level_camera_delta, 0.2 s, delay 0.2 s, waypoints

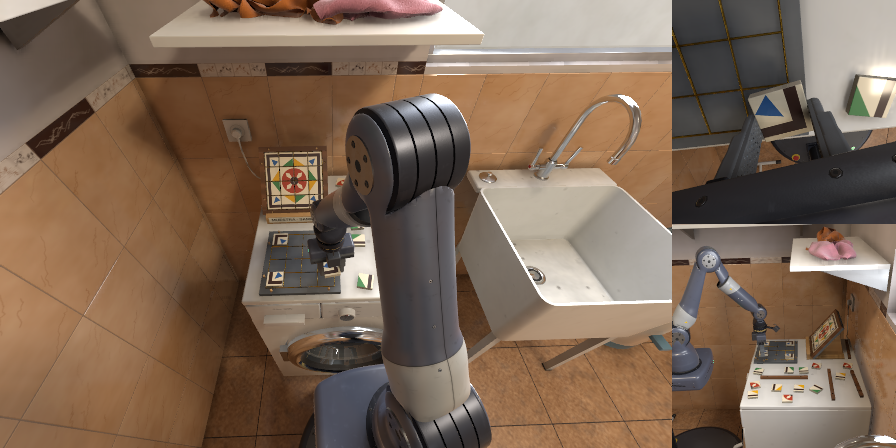R -12 651 413, 1 100 1, 98 -1 20, 44. Base. Camera 711, 0 75 67, 100 0 0

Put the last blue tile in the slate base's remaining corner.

R483511489499518501496 B500500500
